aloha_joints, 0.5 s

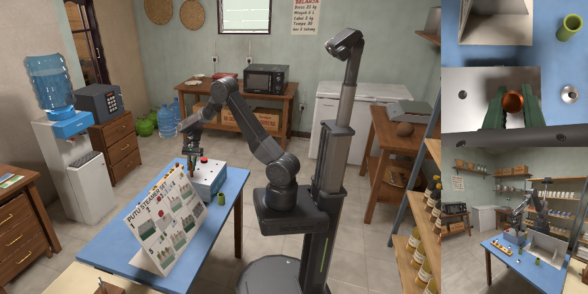R joints 39 51 74 27 67 58, 487 -305 175, 15 41 -90, 94 -34 0, 17. Torso joints 515. Base. Camera 368 1012 998, -3 -88 -47, -100 6 -4
[0.685, 0.885, 1.286, 0.466, 1.166, 1.006, 0.15, 0.515, 0.000, 0.000, 0.000]

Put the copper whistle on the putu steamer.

[0.686, 0.894, 1.284, 0.470, 1.162, 1.001, 0.29, 0.515, 0.000, 0.000, 0.000]
